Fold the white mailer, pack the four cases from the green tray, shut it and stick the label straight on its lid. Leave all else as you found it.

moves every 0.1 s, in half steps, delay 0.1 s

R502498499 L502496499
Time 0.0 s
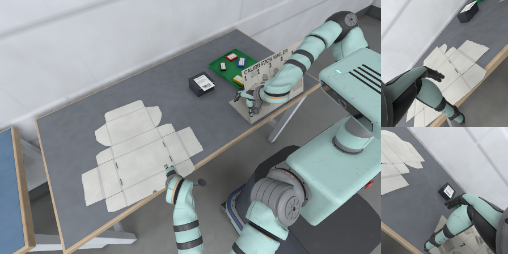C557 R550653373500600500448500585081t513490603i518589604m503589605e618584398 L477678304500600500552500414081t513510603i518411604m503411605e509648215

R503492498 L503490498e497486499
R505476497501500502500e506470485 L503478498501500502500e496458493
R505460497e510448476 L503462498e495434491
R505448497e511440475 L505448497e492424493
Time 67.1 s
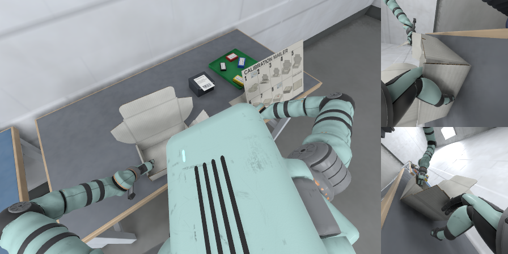C557 R524687370438578495422438494044t513511604i518568605m503567605e615620344 L438703328475585547414503449013t513474605i517448605m503447605e396612260

R425474464496478518500
R422486463496478518500
R424498467497476515500m501501499
R431508470496476514500m500501500
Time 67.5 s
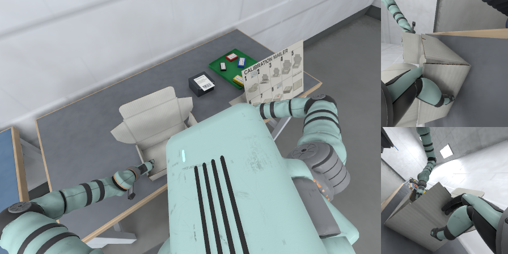C557 R507682362429569482433427484044t513511604i518568605m503568605e607626349 L438703328475585547414503449013t513474605i517448605m503447605e396612260

R441518476497478511500
R448524481498482508500 Lt501497499
R460522486502490495500
R473514488511496478500e474478519
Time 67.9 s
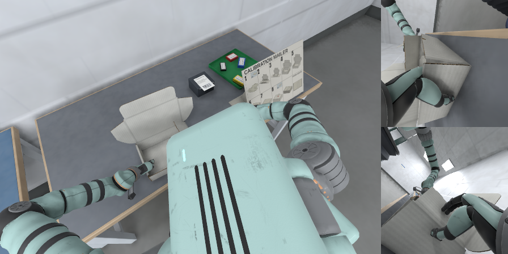C557 R495687357428563469442422476045t513510604i518567605m503569605e592635352 L438703328474585547414502449014t513474605i517448605m503447605e396612260

R483508491517502470500e489456522
R489508492520504466500
R489508492521504468500
R489508492522506469500m501499500 Lt500496499
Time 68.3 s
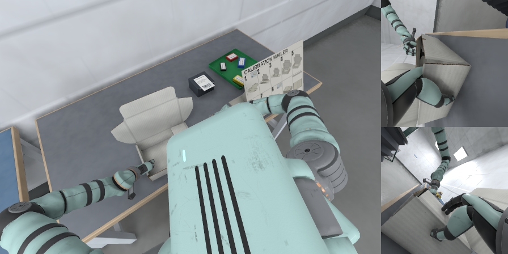C557 R492689356444580479427440468046t512509604i518568605m503569605e589628356 L438703328475584547414503449014t513474604i517448605m503447605e396612260

R489508492525506470500t501502500
R491508491525506470500
R492508493525504470500
R492512493525504470500t501504501m500499501
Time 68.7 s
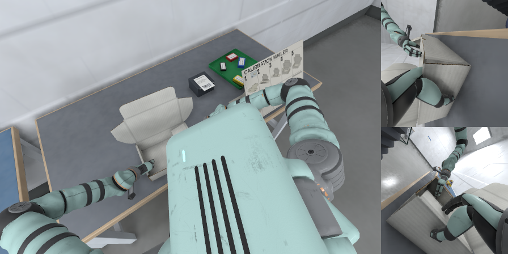C557 R491691355462593496415464463047t512508604i518568605m504569605e585617360 L438703328475585547414503449014t513474604i517448605m503447605e396612260

R493518492526504472500
R494526494528504475500i500498500
R497522495523502480500t501509500i500495500m500498500
R501512497518502483500t501509499m500498499
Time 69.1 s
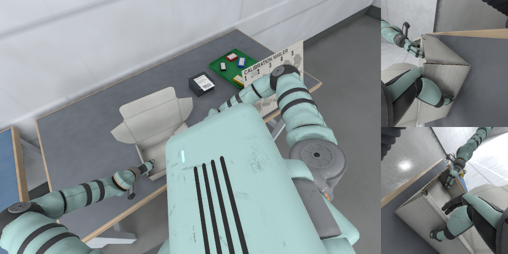C557 R490696355480597515409487460047t512508605i518568605m504568606e572605364 L438703328475585547414503449014t512474604i517448605m503447605e396612260

R502508499515502489500t501510499i500496500 Lt501495499
R502510499512500493500t501511499i500495500m500497500
R504510500510500497500t501512499i500494500m500497500
R504512500509502500500t501513498i500493499m500496499
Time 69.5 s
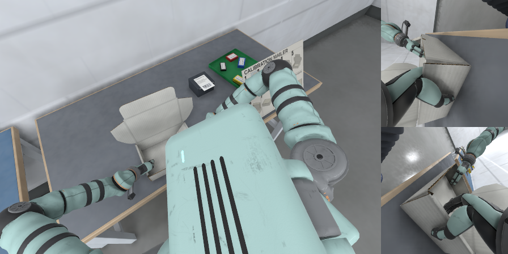C557 R491698355486596525408498460040t512512604i517564605m504565605e565601364 L438703328475585547414503449013t513474604i517448605m503447605e396612260

R504512500509502500500t502514498i500493499m500496499
R504510500510500497500t502514498i500493499m500496500
R504508500507500496500t502515498i500493499m500496500
R503508501503500496500t502515497i500493499m500496500
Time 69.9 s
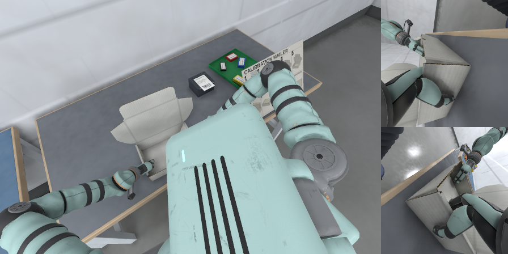C557 R492700356488594532408501460029t512518604i517558604m504561604e564601364 L438703328475585547414503449013t513474604i517448605m503447605e396612260

R503506501501500497500t503516496i500492498m500495499
R503504501501500497500t503517496i500492498m500495499
R502504499501500497500t503517495i500492498m500496499
R502504499501500497500t503517495i500491498m500496499
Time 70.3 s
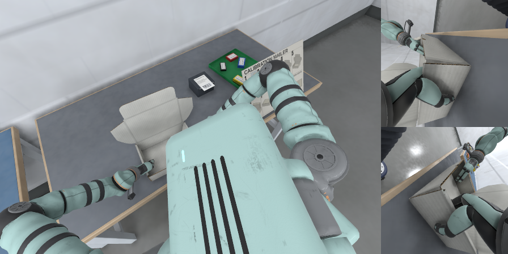C557 R493700356489594533408504460020t512523603i517555604m504556604e563601364 L438703328475585547414503449013t513474604i517448605m503447605e396612260

R505502502497500504500t503518495i500490498 Lt501495499
R510502506493498513500t503519494i500489497
R508500507493498516500t503520494i500487496m500495499
R507500505496498514500t503520493i499485495m500493498
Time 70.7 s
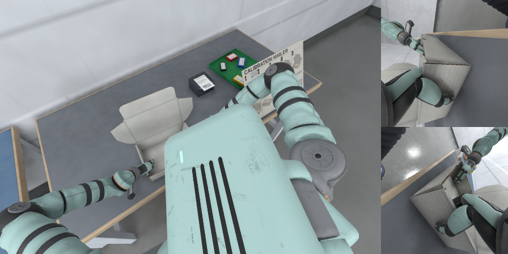C557 R494700357484594530409498459017t512526603i518555605m504556604e567603364 L438703328475585547414503449013t513474604i517448605m503447605e396611260

R504498503500500512500t503519493i499484494m500492497
R503496501499502510500t503520493i499483494m500491497
R503494501499500510500t503521492i499483494m500491497
R502494499499500510500
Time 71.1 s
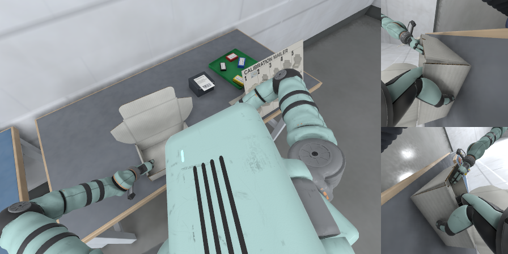C557 R495700357477593529409490459009t512529602i518551604m504552604e576609363 L438703328474585547414502449013t513474605i517448605m503447605e396611260

R499494498499500507500t504521491i499488495m500494498
Rt504522491i500487495
Rt504522490m500494498
hold
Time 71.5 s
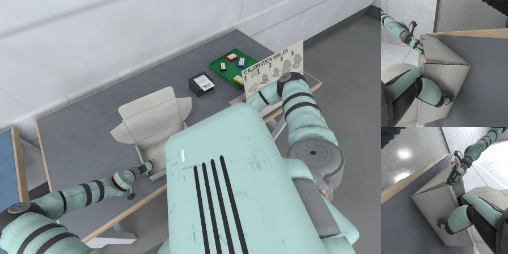C557 R495699358473592529410487459004t512531603i518547604m504549603e580612362 L438703328475585547414503449013t513474605i517448605m503447605e396612259

Lt501494498
hold
Rt503519492i498489495
R496498497506502499500t501508497i499495498m500498499
R496498497516502496500t500499500i501500500m500501500
R496498497519500494500i501501500 Lt501494499
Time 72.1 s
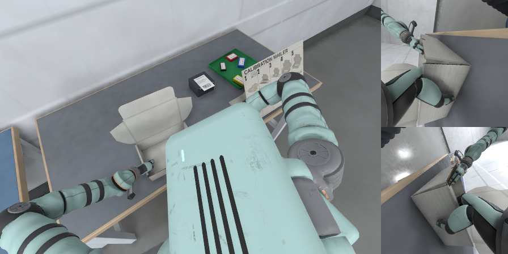C557 R495700358473591531410487459005t512531603i517547604m504549604e580612362 L438703328475585547414503449013t513474604i517448605m503447605e396612259

R496498497519500494500
R498504497518502499500
R498510497515502503500m500499500
R499514498511500503500t500503499
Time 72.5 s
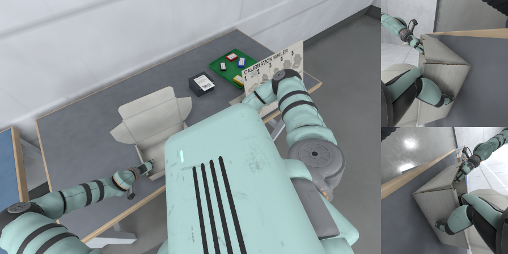C557 R494700358476586545409496459009t512528603i518548604m504550604e576612363 L438703328475585547414503449013t513474605i517448605m503447605e396611260

R499516498506500503500t501500500i499503501m500502501
R501516497t501504500i499500501m500502501
R502516499t502507499i499498500m500501501
R502516499t501500501i500502501m500501501e493512499
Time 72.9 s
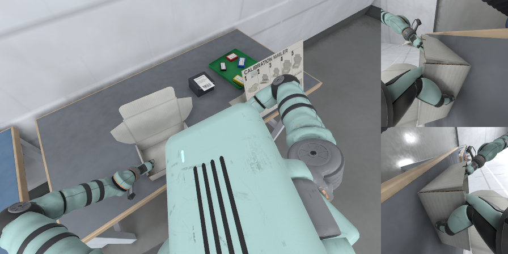C557 R494703358475584548409496459011t512527604i518550605m504551604e576615362 L438703328474584547414502449013t513474605i517448605m503447605e396612260

Re495512498
Lt501494498
R501512502t502501500
R501508502
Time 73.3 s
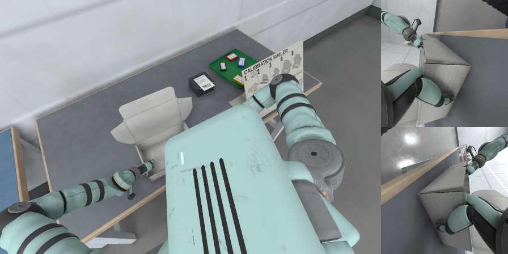C557 R494703357476585546409497459014t512525605i518552606m504552605e575614362 L438703328474585547414502449013t513474604i517448605m503447605e396611260

R502506503t502501500i500501500m500501500 Lt501496499i500497501m500498501
R501502502t501495500i500507500m500507500 L497504499t501503499i500491500m500492500
R503500501t501488500i500511500m500511500 L494502501t500508499i500489500m500490500
Rt500488499 L494502501t500509499
R501498502t499493500 L495500498t500508500
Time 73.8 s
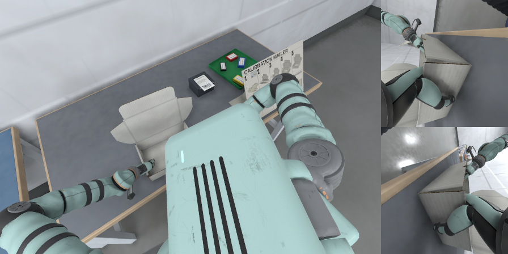C557 R494703357476585547409497459028t514519605i518559606m504559605e575614363 L438703328474584547414502449026t513478604i517440605m503440605e396611260

R503468496500502500500t499499500 L498470497499500498500t500505501
R503430494495504498500 L501430493494496494500
R506408490491506496500 L506406490493494492500e499406503
R507404487491506496500 L509404488493494495500
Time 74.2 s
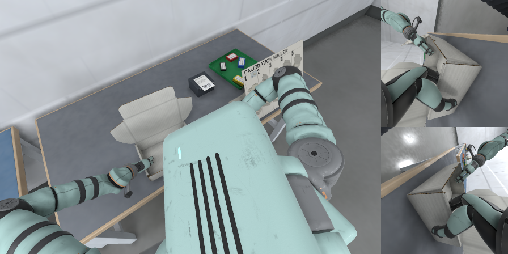C557 R494693357478586545408497461035t513515605i518563606m504563605e576607363 L438693328475586544415503447035t513484604i517437605m503437605e395604260

R507434492494504497500 L506434490494496497500
R503474496 L503474496
L500494500
hold
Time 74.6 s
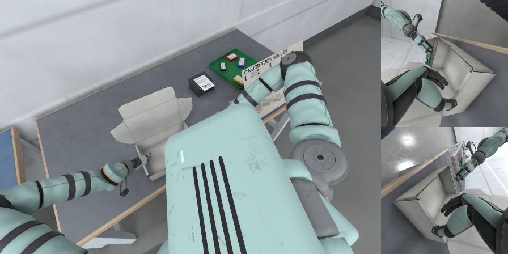C557 R495682355480588543407497463035t513515605i518563606m504563605e576593363 L439683326476588541417503445035t513484604i517437605m503437605e396590260

hold
hold
R505496497
R505496497 L502498495
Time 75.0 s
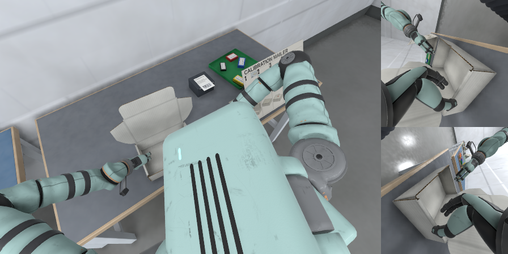C557 R495682356480588543407497463035t513515605i518563606m504563605e576593363 L438683326476588541417503445035t513484604i517437605m503437605e396589260

hold
hold
R502470499497516502500 L498456497498498497500t500502500i500498500m500498500
R504446500492532502500t500494500i500506500m500506500e504458495 L492416493498496492500t500507500i500493500m500492500
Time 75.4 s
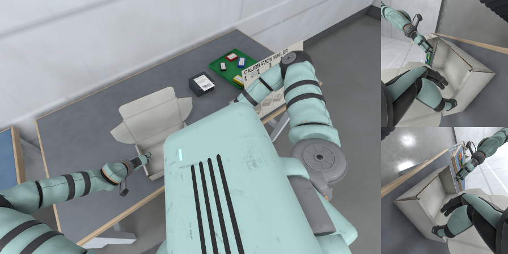C557 R496680356482589542405496468035t513516605i518563606m504563605e577592363 L438679326477589540417503444035t513485604i517437605m503437605e396586258

R518446504489540501500t500489500i500512500m500512500e512458493 L477404483494486481500t500513500i500487500m500487500
R532460507487546501500t500489500e526476493 L460408474489476467500t500515500i500485500m500485500
R545472514485554502500e535488492 L451408470486472459500i500490500m500490500
R556484519485558502500 L447410468485472456500
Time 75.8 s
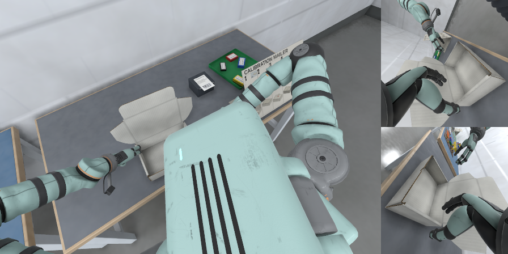C557 R501672357493592538400494498055t513506605i518573606m504573605e580586361 L432662322488594533426514434062t513497605i517423605m503423605e395576247

R560488521485558502500 L447412468485470456500
R563488522485558502500 L449418471486472459500
R563488522485558502500e533486486 L470448483490484474500
R562488520485558502500 L491480491
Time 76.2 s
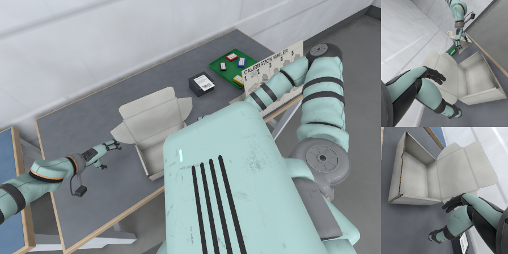C557 R515669361506596527409494542058t513504605i518575606m504575605e590585359 L422644315512597523447526419068t513501604i517421605m503421605e397567229

R561488523485558502500
R558488522487554501500
R539492513492534498500 L502496499500498500500
R514494501497512499500
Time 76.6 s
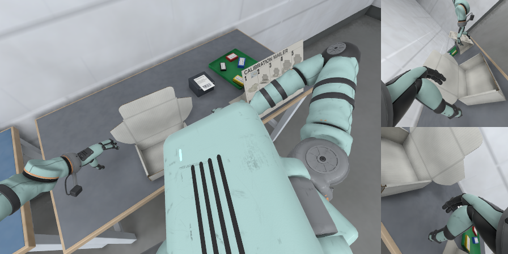C557 R527667366513598512433500574058t513504605i518575606m504575605e598582355 L422644315514597522448525418068t513501604i517421605m503421605e397566228

R502496499
hold
hold
L502498499
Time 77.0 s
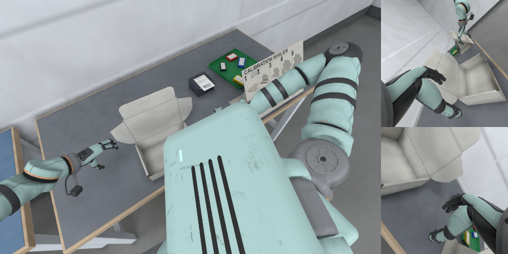C557 R528667366513599511435500576058t513504605i518575606m504575605e599582354 L421644315513597522449526418068t513501604i517421605m503421605e397566228

R502498499
R500498500
hold
hold
hold
